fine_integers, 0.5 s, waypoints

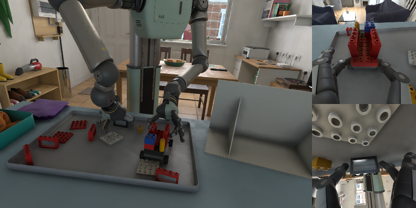R 316 -358 27, -49 46 -74, -71 -70 3, 77, tips 0 -48 145, 23 97 134, 0 47 147, -23 99 132. L 504 -274 48, 62 -65 -43, -74 -67 -7, 58, tips 0 40 145, 23 -77 145, 0 -36 146, -23 -78 145. Base. Camera 984 -638 410, -76 52 -38, 54 84 6
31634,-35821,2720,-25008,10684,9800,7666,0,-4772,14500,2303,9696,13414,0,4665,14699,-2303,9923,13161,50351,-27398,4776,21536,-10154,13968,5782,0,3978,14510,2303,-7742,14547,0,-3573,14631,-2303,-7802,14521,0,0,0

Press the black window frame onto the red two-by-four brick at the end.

31606,-35927,4265,-26534,11283,7088,7786,0,-4838,14490,2303,10342,12885,0,4705,14698,-2303,10243,12922,47582,-24548,4689,21557,-10227,13974,4298,0,2171,14181,2303,-7812,14492,0,-862,13932,-2303,-7824,14493,-16,6,0
